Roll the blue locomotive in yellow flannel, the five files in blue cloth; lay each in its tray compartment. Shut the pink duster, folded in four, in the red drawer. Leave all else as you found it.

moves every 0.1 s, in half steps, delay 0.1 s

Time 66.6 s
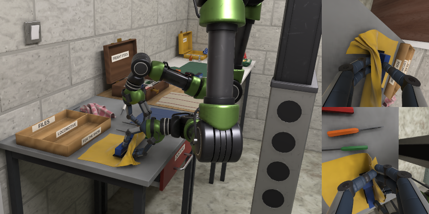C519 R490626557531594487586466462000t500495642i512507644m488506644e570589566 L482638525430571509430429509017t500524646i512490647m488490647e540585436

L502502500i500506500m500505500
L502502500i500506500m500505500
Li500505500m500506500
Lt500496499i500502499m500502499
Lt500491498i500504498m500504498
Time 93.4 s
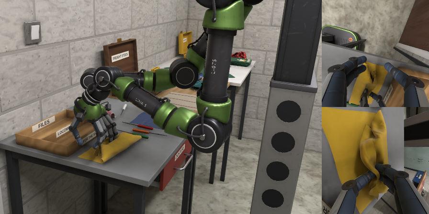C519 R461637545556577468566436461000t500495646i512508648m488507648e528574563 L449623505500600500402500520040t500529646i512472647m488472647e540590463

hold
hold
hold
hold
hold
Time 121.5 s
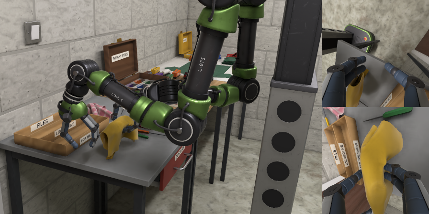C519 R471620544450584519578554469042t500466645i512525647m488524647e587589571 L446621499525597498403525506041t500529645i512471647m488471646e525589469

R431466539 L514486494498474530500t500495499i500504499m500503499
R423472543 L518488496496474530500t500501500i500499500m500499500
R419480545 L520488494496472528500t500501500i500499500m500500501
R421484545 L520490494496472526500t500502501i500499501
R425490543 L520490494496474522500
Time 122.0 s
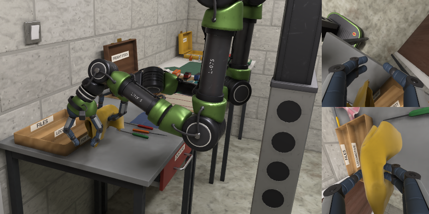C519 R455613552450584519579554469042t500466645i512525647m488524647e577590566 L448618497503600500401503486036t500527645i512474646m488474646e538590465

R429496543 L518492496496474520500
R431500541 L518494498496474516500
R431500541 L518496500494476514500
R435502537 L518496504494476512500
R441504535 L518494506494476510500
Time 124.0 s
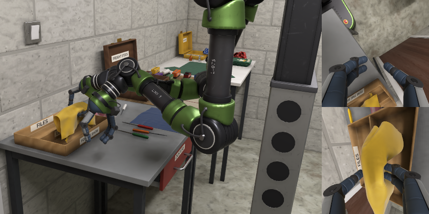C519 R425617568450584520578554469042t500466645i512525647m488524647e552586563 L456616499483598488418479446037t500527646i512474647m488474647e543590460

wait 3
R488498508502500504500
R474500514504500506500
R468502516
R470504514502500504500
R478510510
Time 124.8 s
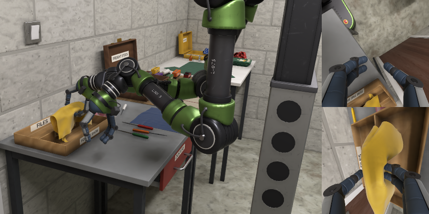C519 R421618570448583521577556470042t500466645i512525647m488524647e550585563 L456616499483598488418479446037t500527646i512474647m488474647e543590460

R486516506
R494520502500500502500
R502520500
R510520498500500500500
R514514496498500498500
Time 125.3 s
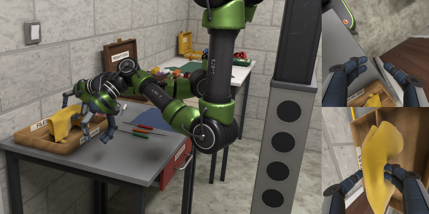C519 R418622571447582521576557470042t500466645i512525647m488524647e547584563 L456616499483598488418479446037t500527646i512474647m488474647e543590460

R518512494498500496500
R518510494498500494500
R518512494496500492500
R518512494496500490500
R518514494494500488500
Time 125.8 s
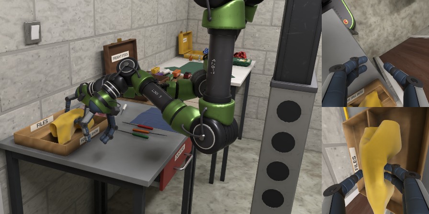C519 R421626570450585520579553469042t500466645i512525647m488524647e549585563 L456616499483598488418479446037t500527646i512474647m488474647e543590460

R516514494494500486500
R514516494494500484500
R512516494492500480500
R510516496490500478500
R510514498490500476500
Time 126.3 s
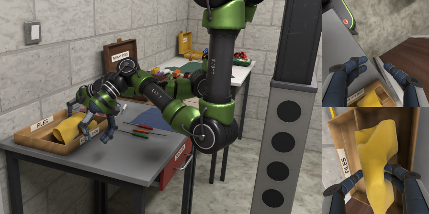C519 R424630569461591516585542467042t500466645i512525647m488524647e547584563 L456616499483598488418479446037t500527646i512474647m488474647e543590460

R510514498490500474500
R508512498490500474500
R508512498490500474500
R506512498490500474500
R504510498490500476500
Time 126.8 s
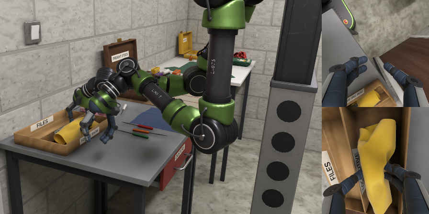C519 R426634568480598508591522464041t500466645i512525647m488524647e541581564 L456616499483598488418479446037t500527646i512474647m488474647e543590460

R502508500490500478500
R502508500492500480500
R502506500494500482500
R502502500496500488500
hold
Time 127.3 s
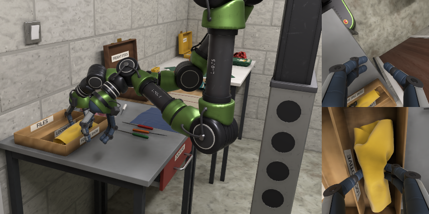C519 R427636568496600502593505464041t500466645i512525647m488524647e532577564 L456616499483598488418479446037t500527646i512474647m488474647e543590460

hold
hold
R502498500498500500500
R502500500496500496500
R502504500
R502506500
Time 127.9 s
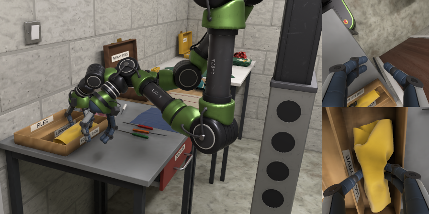C519 R427637568498600501593502464041t500466645i512525647m488524647e531576565 L456616499483598488418479446037t500527646i512474647m488474647e543590460

R502506500
R502504500
R502506500
R502506500
hold
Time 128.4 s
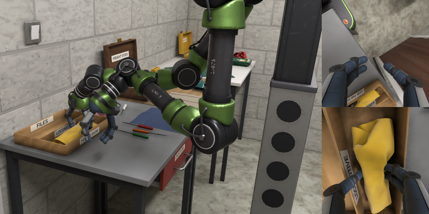C519 R427638568499600500593501464041t500466645i512524647m488524647e530576565 L456616499483598488418479446037t500527646i512474647m488474647e543590460

R502496500
R502496500
hold
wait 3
R502500500i500486496m500486495
R500500500500500498500t500513498i500492498m500491497
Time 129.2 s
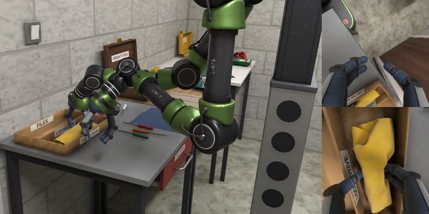C519 R427638568499600500593501464042t500466645i512525647m488524647e530576565 L456616499483598488418479446037t500527646i512474647m488474647e543590460

Rt500505500i500502500m500502499
R500498500t500499501i500509500m500510500
R502490500t500497501i500510500m500511500
R502482500t500496500i500509500m500509500
R502468500i500505500m500505500
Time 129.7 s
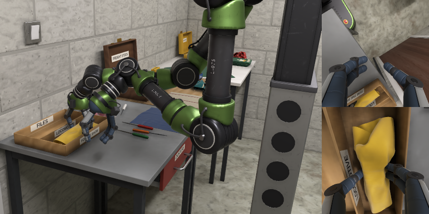C519 R426638568500600500593500464049t500465646i512531647m488531647e529575565 L456616499483598488418479446037t500527646i512474647m488474647e543590460

R502458502t500499500
R502446504500502504500i500500499m500500499
R502444506502502508500t500501500i500499500m500499500
R504460506
hold
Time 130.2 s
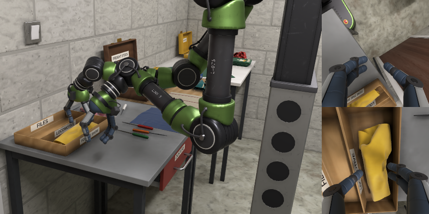C519 R426629568498600500593502463055t500463646i512535646m488535646e530576565 L456616499483598488418479446037t500527646i512474647m488474647e543590460

hold
R502498500
hold
R500496502
R498482512504498508500
R494470524506498516500
R491464536508498522500
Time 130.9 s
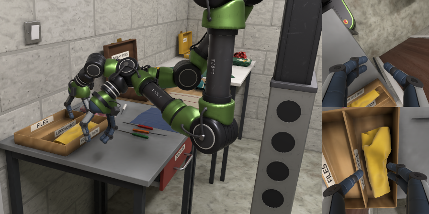C519 R426626569496600502593504463054t500464646i512535647m488535647e531577565 L456616499483598488418479446037t500527646i512474647m488474647e543590460

R487466546510500524500t500504500i500496500m500496500
R485474560510500524500t500512500i500488500m500488500
R483480574510500524500t500505499i500496499m500496499
R479486588510500526500t500503500i500498500m500498500
R479490598510500526500t500502500i500499500m500499500
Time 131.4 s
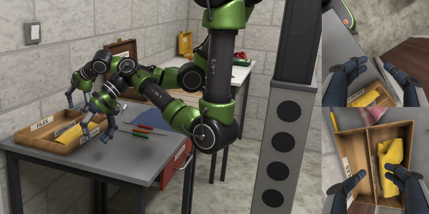C519 R422619581479597508591523465039t500472646i512528647m488528647e536579568 L456616499483598488418479446037t500527646i512474647m488474647e543590460

R478492602510500524500t500508498i500493499m500493499
R476494600508500522500t500503500i500497500m500497500
R475496592508500520500t500503500i500498500m500498500
R473502586508500518500t500507498i500494499m500494499
R473508580506500518500t500502500i500498500m500498500
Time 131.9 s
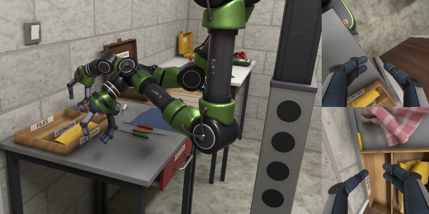C519 R416618602462592514585540467033t500475645i512525646m488525646e537580574 L456616499483598488418479446037t500527646i512474647m488474647e543590460

R473514574506500516500t500507498i500494499m500493499
R473518570506500514500t500496502i500501501m500501501
R473520564506500512500
R483516544
hold
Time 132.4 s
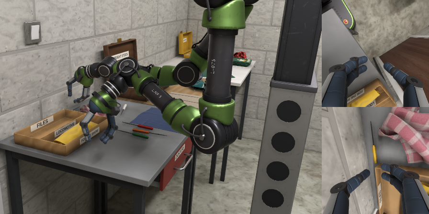C519 R409621619452586518580551469027t500478645i512521646m488521646e533577580 L456616499483598488418479446037t500527646i512474647m488474647e543590460

Ri500501500
R502496498500500502500
hold
hold
hold
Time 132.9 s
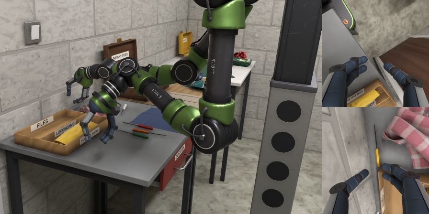C519 R408622621451585519579553469030t500476646i512523647m488522647e532576581 L456616499483598488418479446037t500527646i512474647m488474647e543590460

hold
R502498500 B500496504
B500485517
B500470534
B500456547
B500448555
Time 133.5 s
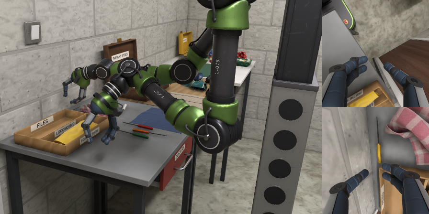C519 R404622617450585517581553474030t500476646i512523647m488522647e530576584 L459616497484598488421479442037t500527646i512474647m488474647e547590464

B500447557
B500453552
B500463541
B500477526
hold
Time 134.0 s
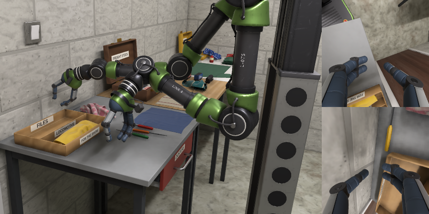C519 R395622609448585506584553489030t500476646i512523647m488522647e525576599 L472615502486598484434478428037t500527646i512474647m488474647e565590484

hold
hold
hold
hold
hold
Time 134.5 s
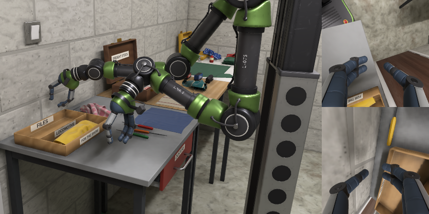C519 R394622605448585506584553491030t500476646i512523647m488522647e524576599 L473616500486598484435479427037t500527646i512474647m488474647e566590486

hold
hold
hold
R508498520500508494500t500502500i500498500m500499500
R515500544498514488500t500504499i500497499m500497499
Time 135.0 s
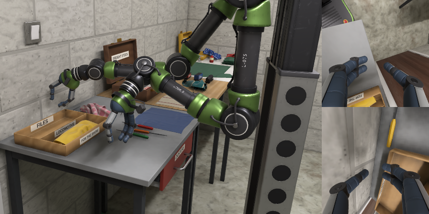C519 R394622606448585505584553491030t500476646i512523647m488522647e524576600 L473616501486598484435479427037t500527646i512474647m488474647e566590486

R519500558498518484500t500501500i500499500m500499500
R519504558496518480500t500501500
R517510556496516480500i500499500m500499500
R515516552496516480500i500499500m500499500
R513522544496516480500
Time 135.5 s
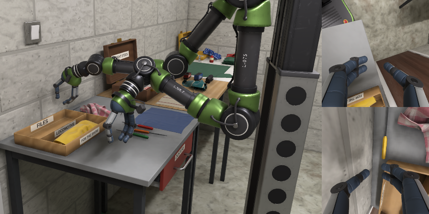C519 R397623617459591509588542480026t500478646i512521647m488521647e522574602 L473616501486598484435479427037t500527646i512474647m488474647e566590486

R509528536496514480500
R506532526496510484500
R502530518496508486500
R500530510496506488500
R500528504496504490500
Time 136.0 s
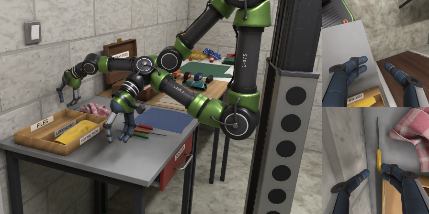C519 R399630625472596509591529470025t500478646i512521646m488520647e515569605 L473616501486598484435479427037t500527646i512474647m488474647e566590486

R502520502
hold
hold
hold
Rt500501500
R502502500500500498500t500505498i500497499m500497499
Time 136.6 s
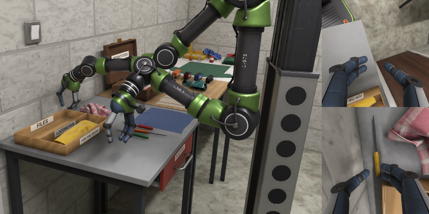C519 R399634626477597508592524468025t500478646i512521646m488520647e512566606 L473616501486598484435479427037t500527646i512474647m488474647e566590486

R500508500500500496500t500502500i500498500m500498500
R500510502500502496500t500505498i500497499m500496499
R502512502500502496500t500508497i500494498m500494498
R502512502498502496500t500499501i500500501m500500501
R502512502498502496500m500502501
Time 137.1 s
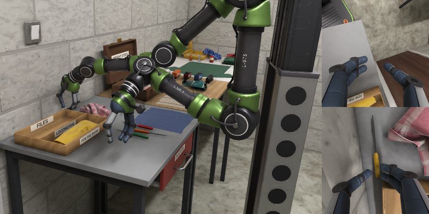C519 R398636626479597508592522468016t500484644i512517645m488516646e510565606 L473616501486598484435479427037t500527646i512474647m488474647e566590486

R502512502498502496500
R502510500500502496500i500501500
R502510500500502496500t500499500
R502512500498502496500
R502512500498502496500
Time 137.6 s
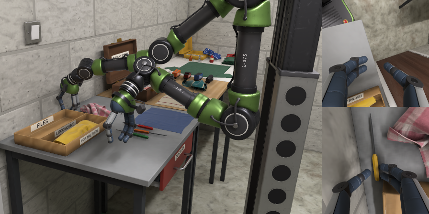C519 R398639626482598507592519466020t500481646i512518647m488518647e506561606 L473616501486598484435479427037t500527646i512474647m488474647e566590486

R502510502
R504508500
R504504500
hold
hold
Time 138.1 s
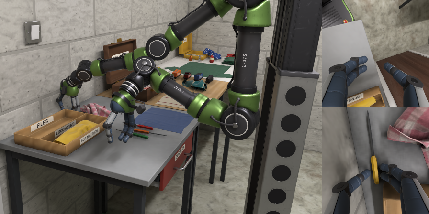C519 R398642626484599507592517465021t500481646i512518646m488518647e503558607 L473616501486598484435479427037t500527646i512474647m488474647e566590486

hold
hold
R502498500498500496500t500505500i500495500m500496500
hold
R502498500498500496500t500505500m500496500
Rt500505500i500495500m500495500
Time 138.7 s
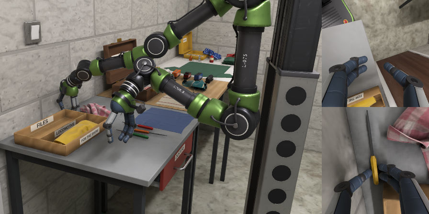C519 R398642626486599506592515465013t500484646i512515646m488515646e502556607 L473616501486598484435479427037t500527646i512474647m488474647e566590486

Rt500505500i500495500
Rt500505500i500495500m500495500
Rt500503499i500499500m500499500
Rt500506497i500496498m500496498
hold
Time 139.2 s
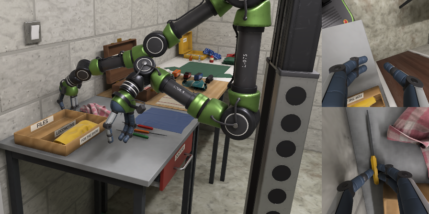C519 R398642626487599505592514465008t500488646i512512647m488512647e501555607 L473616501486598484435479427037t500527646i512474647m488474647e566590486

Rt500507498i500494498m500494498
Rt500506498
hold
hold
hold
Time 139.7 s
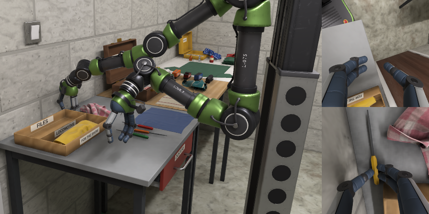C519 R398642626487599505592514465006t500489646i512511647m488512647e501555607 L473616501486598484435479427037t500527646i512474647m488474647e566590486

R504494500500502502500
R504488500
R506480498
R508472498
R510468496
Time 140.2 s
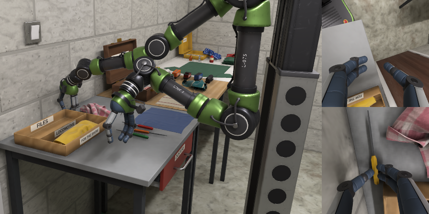C519 R398640626486599505592515464006t500489646i512511647m488511647e503557607 L473616501486598484435479427037t500527646i512474647m488474647e566590486

R508476496
hold
hold
hold
R506480500 L496502500502494500500t500495500i500505500m500505500
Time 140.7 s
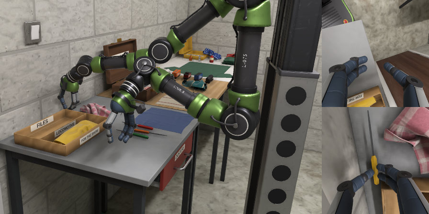C519 R399637626486599505592515464006t500489646i512511647m488511647e506561606 L473616501486598484435479427037t500527646i512474647m488474647e566590486

R512464498500498500500 L490506502506490500500i500506500m500506500
R520456498 L486508502506486500500t500495500
R526458496498500498500 L484508502506484500500t500496499i500504499m500504499
R532464494 L484508502506484500500t500499500i500501500m500502500
R540468493 L484508502506484502500t500499500m500501500
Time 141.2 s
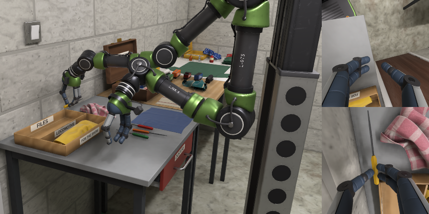C519 R402630626486599505592515464006t500489646i512511647m488511647e511566606 L470617502488598486442482421024t500521645i512480647m488480647e563590487

R552474491 L484508502506484502500
R562476491500502500500 L484508502506484502500
R570480489 L486508502506484500500
R576486489500502498500 L486508502506484502500
R580492489 L484508504506484502500
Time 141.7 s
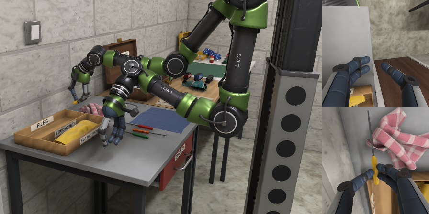C519 R414625624486599505592514463006t500489646i512511647m488511647e523575604 L466620502489599490452485413024t500521645i512480647m488480647e558590490

R582496491 L484508502506484502500
R588498491500502496500 L484508502506484502500
R592498493 L484508502508484502500
R598498493498502496500 L486508504506484502500
R600498492498502496500 L484508502506484502500
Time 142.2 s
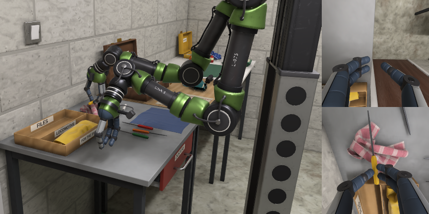C519 R433624622488599505592513462006t500489646i512511647m488511647e539583602 L462622503488599493464489408024t500521645i512480647m488480647e554589491

R602498490498502496500 L484508502506484502500
R600500492498502496500 L484508502506484502500
R600500492498502496500 L486508502506484502500
R596500493498502494500 L484508504506484504500
R596500493 L484508502506484504500
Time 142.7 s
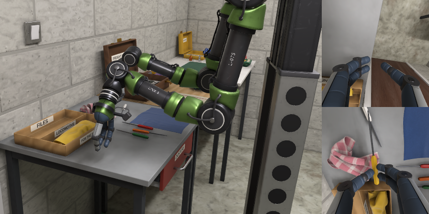C519 R455624621491600503591510461006t500489646i512511647m488511647e558588600 L458624504487599496475493403024t500521645i512480647m488480647e549589493

R594504495498500496500 L484510502506484504500
R596510495498500496500 L484508502506484504500
R596514495498500494500 L486508502506484504500
R592518495 L486508502506484504500
R586520495498500494500 L486508502504482504500
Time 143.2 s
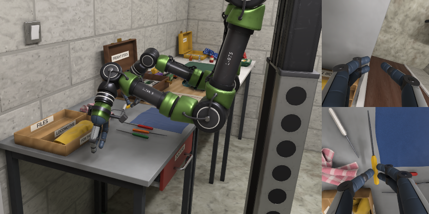C519 R476626620494600502592506460006t500489646i512511647m488511647e577590598 L455626504485599499488497401024t500521645i512480647m488480647e545588494

R576522495 L484508502504482504500
R564522495498500496500 L484508504504484504500
R552524495498500496500 L490506502504490502500
R542526495498498494500
R534528495
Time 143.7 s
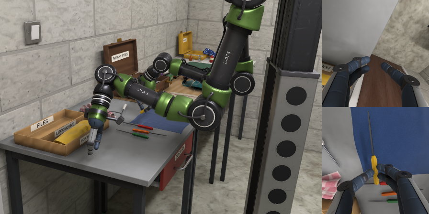C519 R491631619497600501592503460006t500489646i512511647m488511647e592588595 L451628505483598500499500400024t500521645i512480647m488480647e542588495

R528530498498498496500
R524528498
R518526498500500498500
R512524498500500498500
R506522498
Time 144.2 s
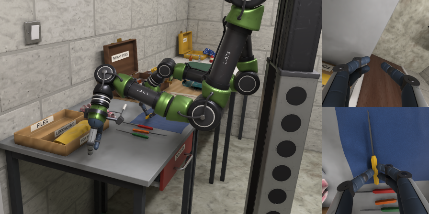C519 R496638619500600500592500461006t500489646i512511647m488511647e596587593 L451628505483598500499500400024t500521645i512480647m488480647e542588495

R504518498
R502512498
R502508500
R502506500
hold
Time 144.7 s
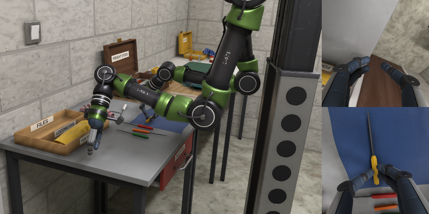C519 R497641618501600500592499461006t500489646i512511647m488511647e597587593 L451628505483598500499500400024t500521645i512480647m488480647e542588495

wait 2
R500500498500500502500
R500500496t500504499m500496498
Rt500501500i500498500m500499500
Rt500499500i500501500m500501500
Rt500498500i500503500m500503500
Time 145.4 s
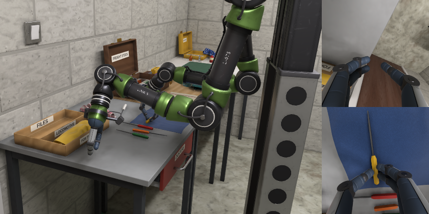C519 R496642618500600500592500461006t500488646i512511647m488511647e597587593 L451628505483598500499500400024t500521645i512480647m488480647e542588495

Rt500497500i500504500m500504500
Rt500496500i500505500m500505500
Rt500494500i500506500m500505500
Ri500504500
hold
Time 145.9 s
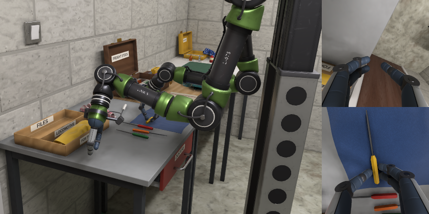C519 R496642618500600500592500461016t500484646i512516647m488516647e597587593 L451628505483598500499500400024t500521645i512480647m488480647e542588495

hold
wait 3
R502490498
R502478498
R496462498
R490450500t500498500i500502500m500502500
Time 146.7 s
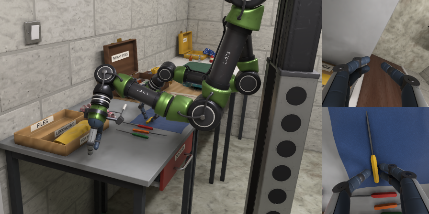C519 R496640618500600500592500461021t500481646i512518647m488518647e597587593 L451628505483598500499500400024t500521645i512480647m488480647e542588495

R476446498502500502500
R466450499502502502500
R452456497502502502500
R438462495502502504500
R420468493502504506500
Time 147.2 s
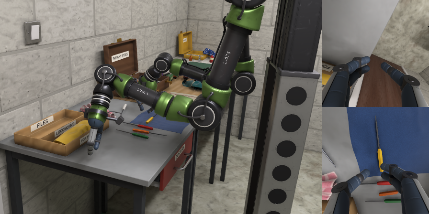C519 R491630618499600501592501461024t500479646i512520647m488520647e591588595 L451628505483598500499500400024t500521645i512480647m488480647e542588495

R414474493502504508500
R436482493
hold
hold
hold
